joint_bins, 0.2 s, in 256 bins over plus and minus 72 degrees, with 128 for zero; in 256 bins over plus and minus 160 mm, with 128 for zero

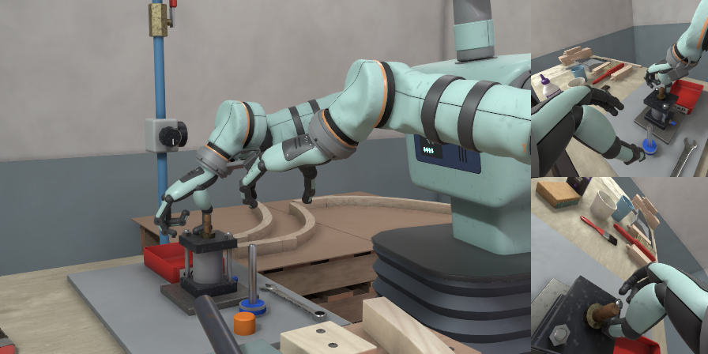R joints 73 35 -56 102 74 -112 109, 547 -47 109, 0 0 -100, 100 -2 0, 14, tips 14 21 91, 14 58 92, 5 37 62. L joints 54 76 -36 130 91 -61 85, 449 130 200, -11 -56 -82, -98 20 0, 60, tips 12 -3 105, 20 -75 105, 6 -76 105. Torso joints 222. Base. Camera 705 865 346, -30 -94 -15, -95 31 0

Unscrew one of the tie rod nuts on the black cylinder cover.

128 128 128 128 128 128 128 20 128 132 128 129 125 128 128 128 128 128 128 128 128 128 128 128 191 128 128 128 128 128 128 128 128 128 128 128 128 128
